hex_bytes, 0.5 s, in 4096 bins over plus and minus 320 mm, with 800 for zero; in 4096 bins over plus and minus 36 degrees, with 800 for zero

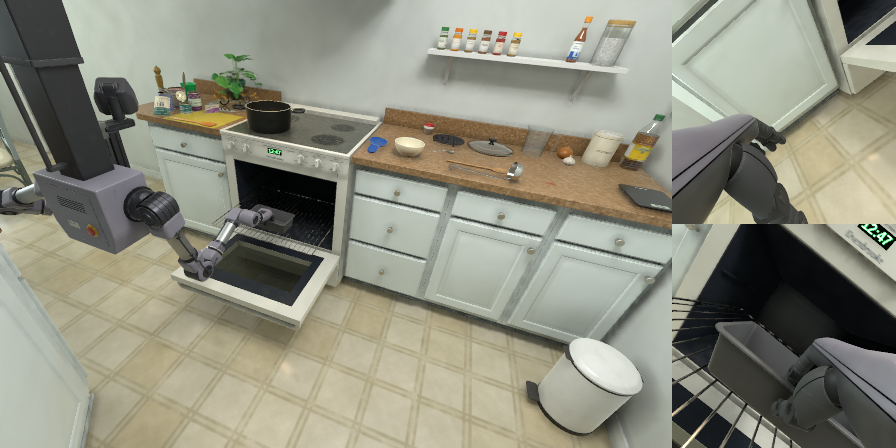R -323 951 1411, 11 92 39, 25 -40 88, 0, tips 15 38 124, 21 54 127, 5 51 125, -11 51 122, -30 54 108. L -1091 1034 1456, 0 100 0, -36 0 -93, 96, tips 15 12 123, 26 -105 124, 5 -106 125, -16 -106 122, -40 -102 103. Base. Camera 1472, 4 55 83, 100 -7 0

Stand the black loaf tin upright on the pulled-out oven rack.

8008017FD800800800E197FF7CC8008078477F98008388027FC83D8017FA832803800800800800800800000800800800800800800800800800800800800800800800800800800
